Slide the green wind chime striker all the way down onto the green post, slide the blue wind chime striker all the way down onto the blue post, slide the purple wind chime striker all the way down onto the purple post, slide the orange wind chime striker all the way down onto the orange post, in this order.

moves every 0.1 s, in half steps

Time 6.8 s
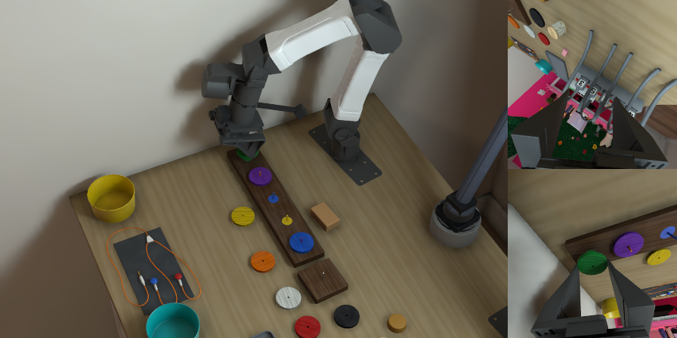C549 R494851567476597491534500406048 L584828408430571500538539416075

R500508500
R500510503500502500500
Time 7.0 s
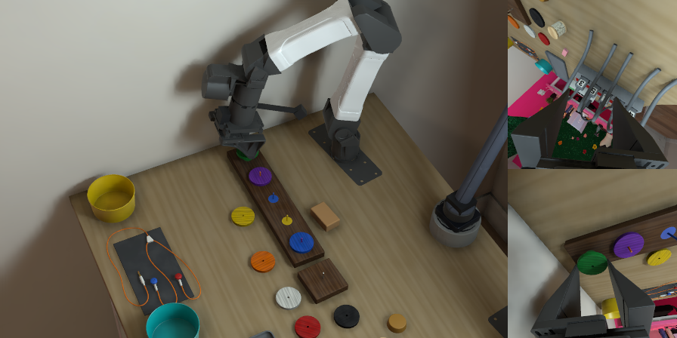C549 R494851567476597491534500406048 L584828408430571500538539416075

R500510500500500500500
R500510494499498499500
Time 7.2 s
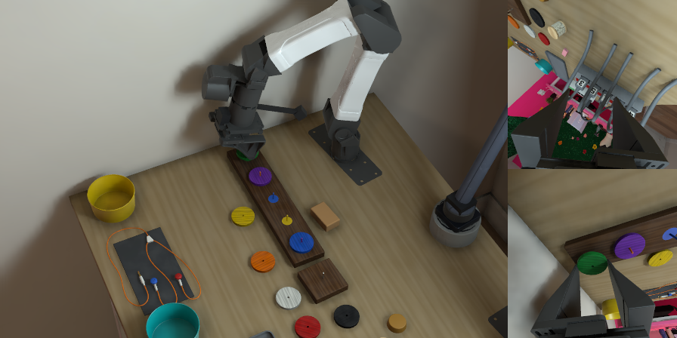C549 R494852567476597491534500406048 L584828408430571500538539416075

hold
hold
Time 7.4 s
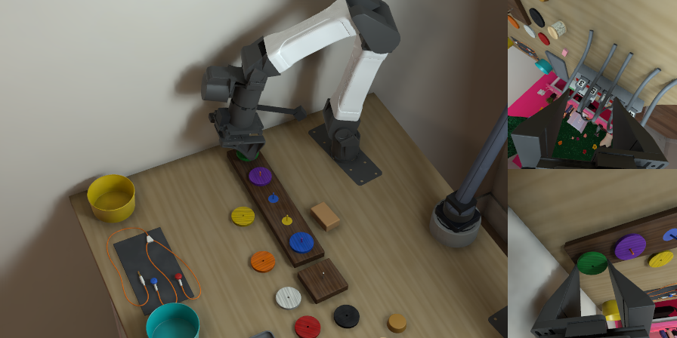C549 R494852567477597491534500406048 L584828408430571500538539416075

hold
R499510499
R499516499499500501500
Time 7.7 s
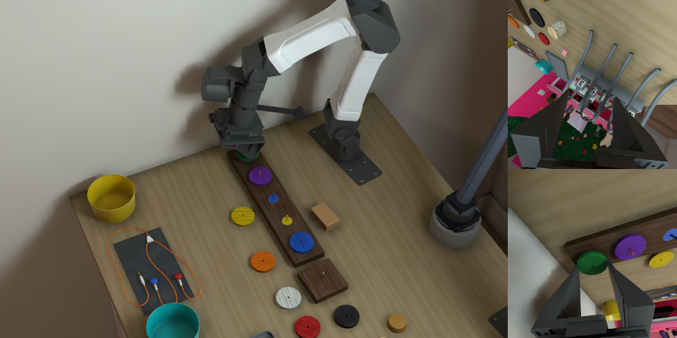C549 R494853567476597491534500406048 L584828408430571500538539416075

R500522497
R501520499
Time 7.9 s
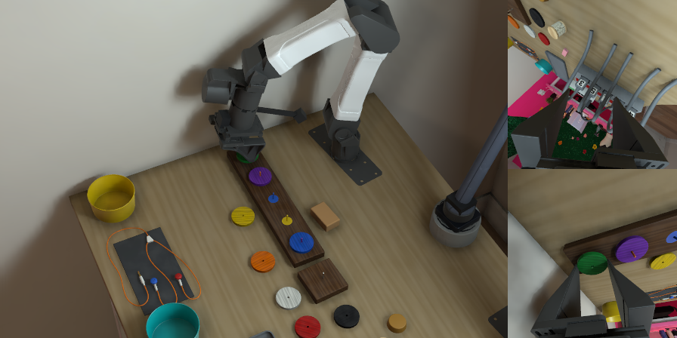C549 R494854567476597492534500406048 L584828408430571500538539416075

R501516499
R500512497
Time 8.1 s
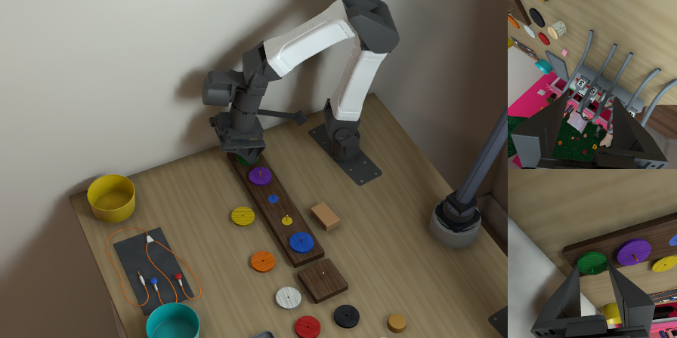C549 R494856567476597491534500406048 L584828408430571500538539416075

hold
hold
R500504500499500499513
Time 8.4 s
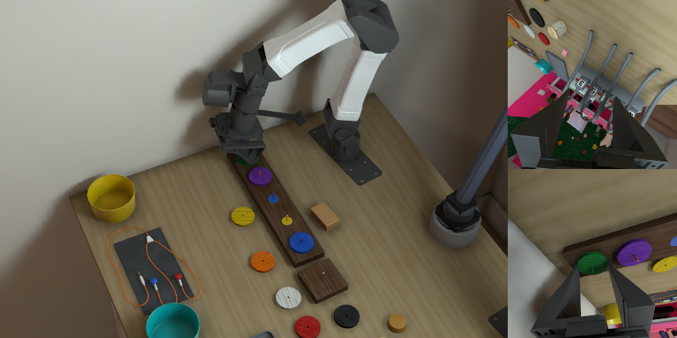C549 R494856567476597491534500406048 L584828408430571500538539416075

R500502500
R499498499
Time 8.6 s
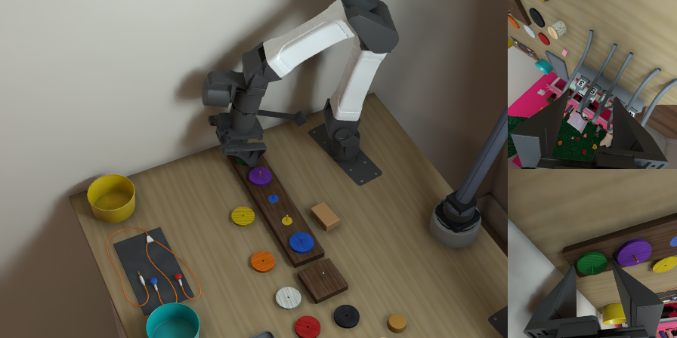C549 R494856567476597491534500406061 L584828408430571500538539416075

R497492497500500500500
R494480497
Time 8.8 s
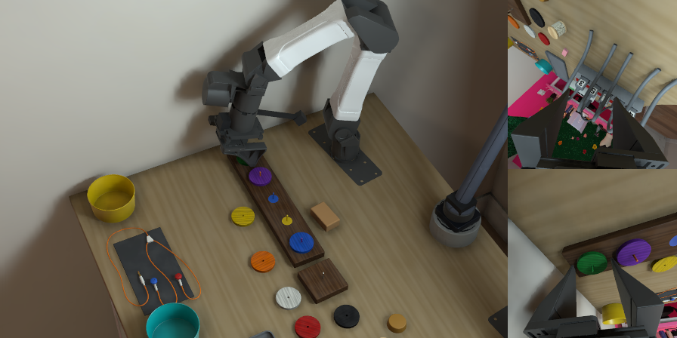C549 R494856567476597491535500406061 L584828408430571500538539416075

R496468496
R505460482499496501500
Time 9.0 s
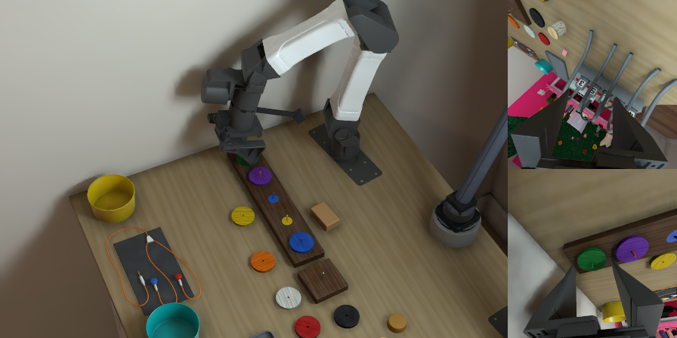C549 R494853567476597491534500406061 L584828408430571500538539416075

R515460464500488500500
R530466433500478500500
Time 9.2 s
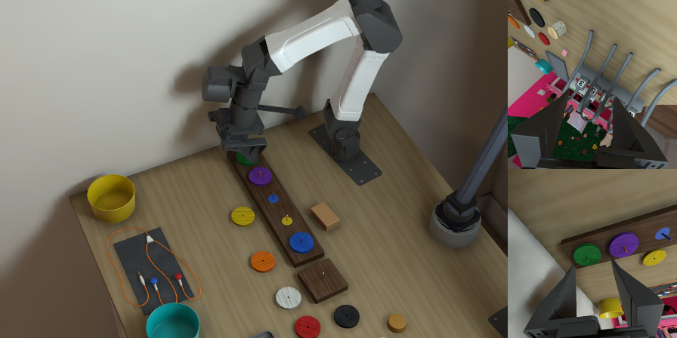C549 R495850564476597490537500407061 L584828408430571500538539416075

R540476406500470500500
R549488389501464501500
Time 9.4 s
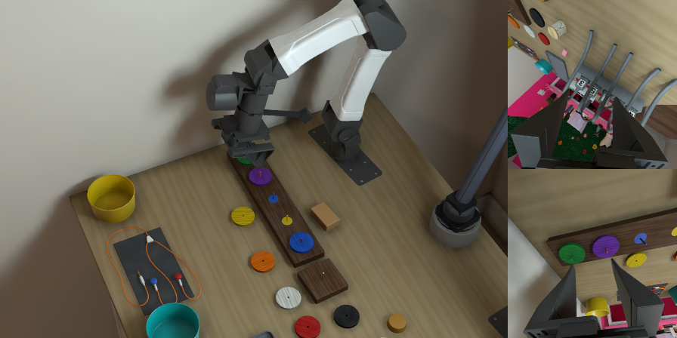C549 R498847555478597488546500411061 L584828408430571500538539416075

R551496388501464501500
R550500391501464501500
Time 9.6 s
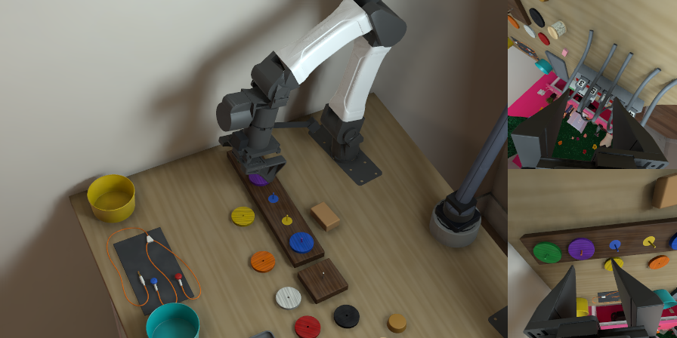C549 R503847545479597486557500418061 L584828408430571500539539416075

R550500391500464500500
R553500391501462499500
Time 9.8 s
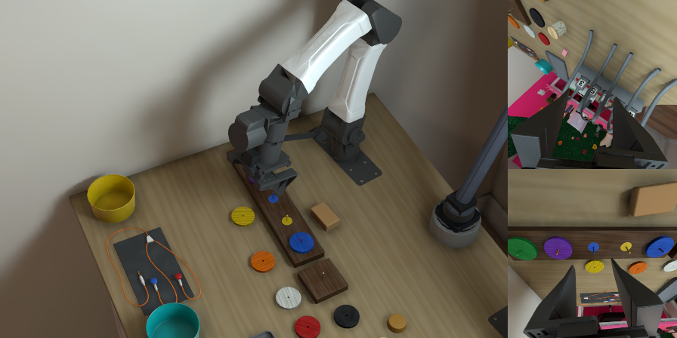C549 R508847535481597483566500425061 L584828408430571500539539416075

R556502391501462499500
R556502394500464500500
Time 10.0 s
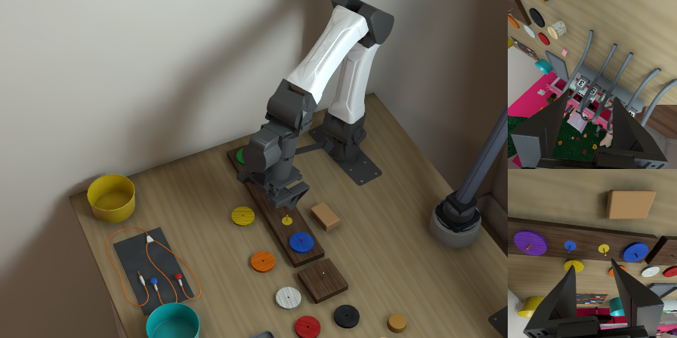C549 R513847525483597481575500433061 L584828408430571500538539416075

R552504401500466500500
R540508420501472501500
